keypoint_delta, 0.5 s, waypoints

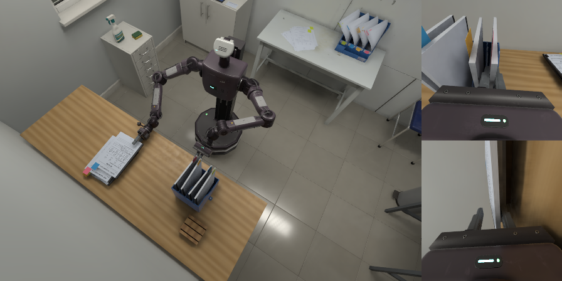R -499 1418 674, -54 8 -84, 4 100 7, 39. L -57 1228 463, -52 37 -77, -83 2 56, 9. Base. Camera 2256, 3 89 45, 100 -3 0

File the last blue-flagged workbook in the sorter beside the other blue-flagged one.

R499501501501497500501497499 L500503500507498495493498505 B500500500
